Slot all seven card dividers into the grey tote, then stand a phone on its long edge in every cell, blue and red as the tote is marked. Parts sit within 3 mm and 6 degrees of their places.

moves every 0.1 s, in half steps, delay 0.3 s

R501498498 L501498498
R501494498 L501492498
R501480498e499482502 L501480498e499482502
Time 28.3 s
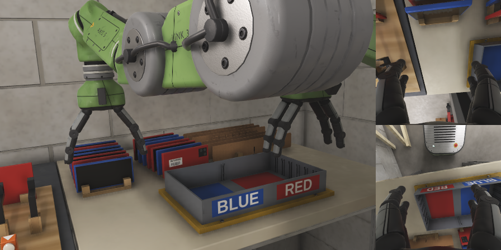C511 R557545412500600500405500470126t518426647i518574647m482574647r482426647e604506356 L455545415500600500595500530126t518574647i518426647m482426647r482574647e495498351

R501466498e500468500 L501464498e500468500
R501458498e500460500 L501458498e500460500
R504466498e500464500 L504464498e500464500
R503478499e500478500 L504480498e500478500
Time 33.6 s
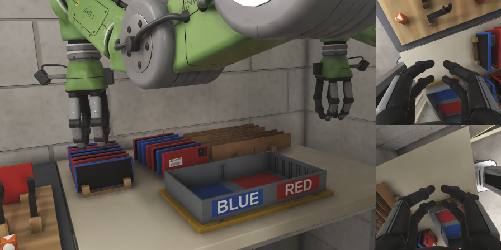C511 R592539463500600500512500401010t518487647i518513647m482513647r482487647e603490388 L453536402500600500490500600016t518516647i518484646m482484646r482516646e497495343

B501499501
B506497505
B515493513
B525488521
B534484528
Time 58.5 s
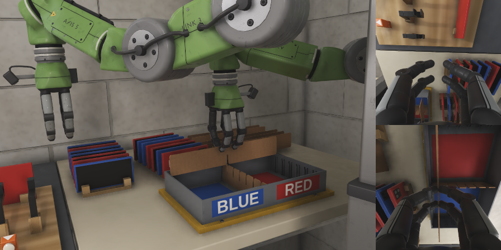C511 R521554447501600500544500410000t518494645i518506645m482506646r482493646e594505428 L428536423500600500456500590016t518516647i518484646m482484646r482516646e490496383

R501510498497502500500
R501510498498500499500
R503510500500500497500
R503512500498500499500
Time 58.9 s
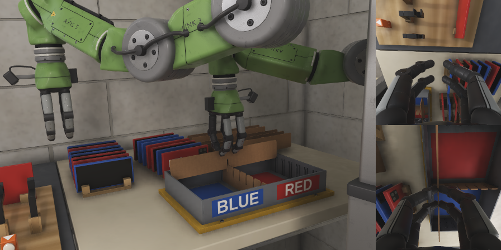C511 R521556447502600499544499410000t518494645i518506645m482506646r482493646e594506428 L428536423500600500456500590016t518516647i518484646m482484646r482516646e490496383

R501512498498500499500
R501510498498500499500
R503510500498500499500
R503510500
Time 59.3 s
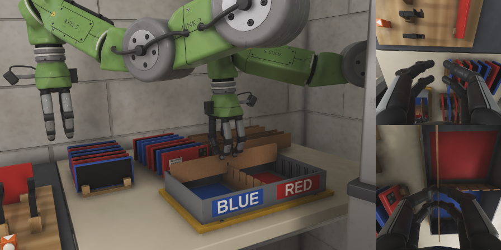C511 R521559447503600498543497410000t518494645i518506645m482506646r482493646e593507428 L428536423500600500456500590016t518516647i518484646m482484646r482516646e490496383

R503512500498500499500
R501510498
R501510498
R503512500498500499500
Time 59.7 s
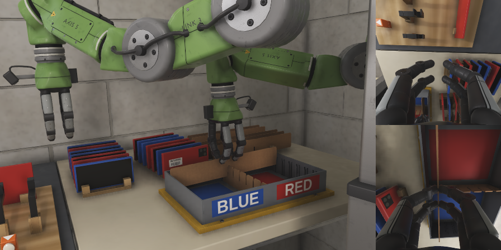C511 R521561447504600497544496410000t518494645i518506645m482506646r482493646e593508428 L428536423500600500456500590016t518516647i518484646m482484646r482516646e490496383

R503512500
hold
hold
hold
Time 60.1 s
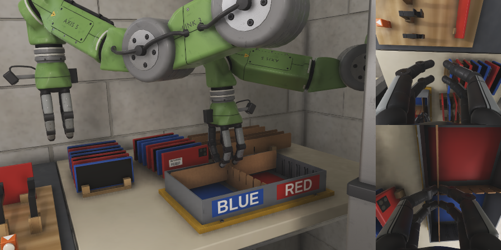C511 R521564447505600496543494410000t518494645i518506645m482506646r482493646e592509429 L428536423500600500456500590016t518516647i518484646m482484646r482516646e490496383

Rt500511494i500484491m500483491r500517491
Rt500501499i500498499m500498499r500502499
Rt500499500i500501500m500501500r500499500
Rt500499500i500501500m500501500r500499500
Rt500498500i500501500m500501500r500498500
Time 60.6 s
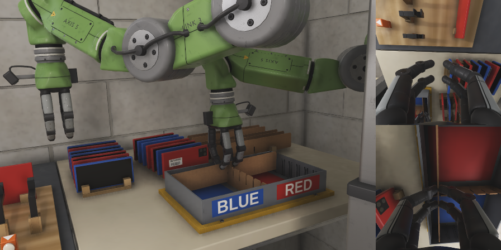C511 R521564447505600496543494410000t518494645i518507645m482506646r482493646e592509429 L428536423500600500456500590016t518516647i518484646m482484646r482516646e490496383

Rt500498500i500501500m500501500r500497500
Rt500498500i500501499m500501499
Rt500499500i500501499m500501499r500497500
Rr500496501
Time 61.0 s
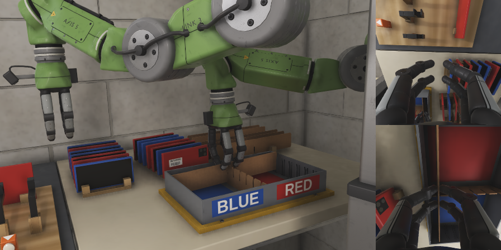C511 R521564447505600496543494410002t518491646i518509646m482509646r482492646e592509428 L428536423500600500456500590016t518516647i518484646m482484646r482516646e490496383

hold
R503498500r500495501
R503492500
R500482500r500495501
R500470500m500501500
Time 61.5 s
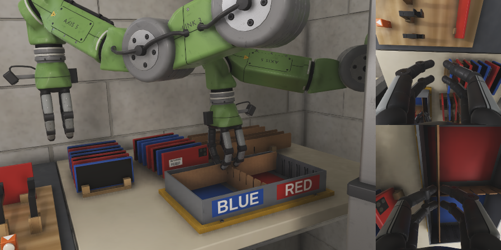C511 R521564447505600496544494410005t518490646i518511645m482510646r482492645e592509428 L428536423500600500456500590016t518516647i518484646m482484646r482516646e490496384

R503468515t500499501i500501501m500502501r500499501
R508478549t500498501i500502501
R510492581t500498501i500502501m500502501
R512498603502500501500t500498500
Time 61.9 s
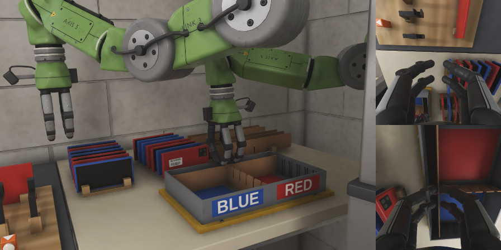C511 R521560447505600496544494410005t518490646i518511645m482511646r482487646e592506429 L428536423500600500456500590016t518516647i518484646m482484646r482516646e490496383

R511496613
R512496615503498502500
R513496617
R513496614503500502500
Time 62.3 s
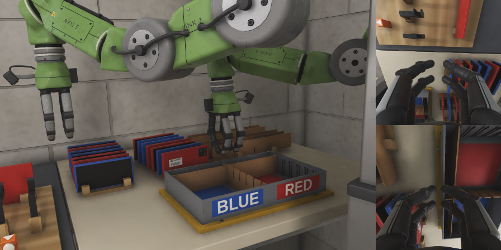C511 R523558465504600496543494410009t518487646i518512646m482513647r482486647e587505432 L428536423500600500456500590016t518516647i518484646m482484646r482516646e490496383

R513494614
R513494614506500502500
R515496615
R513496617505500504500
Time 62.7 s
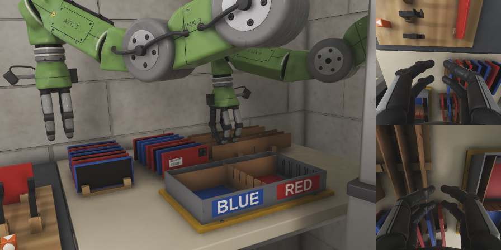C511 R525558486503600496544495410010t518487646i518513646m482513647r482486647e581504438 L428536423500600500456500590016t518516647i518484646m482484646r482516646e490496383

R512496615
R512498615
R511500610504498501500
R511504600506498502500
